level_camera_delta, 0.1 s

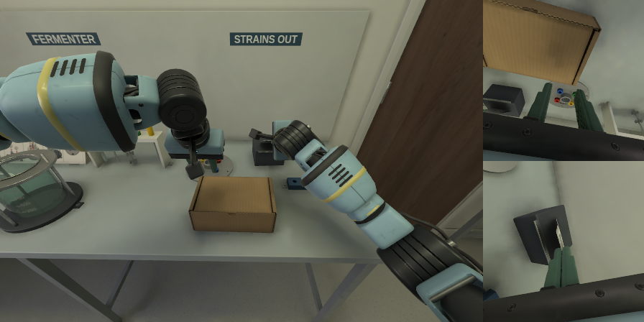R 114 314 551, -3 50 87, -2 -87 49, 0. L -92 285 365, 1 92 38, -100 0 3, 36. Base. Head 0 36. Camera 1274, 0 59 81, 100 0 0

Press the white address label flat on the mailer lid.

R499464487506498500500 L500500500 B500500500
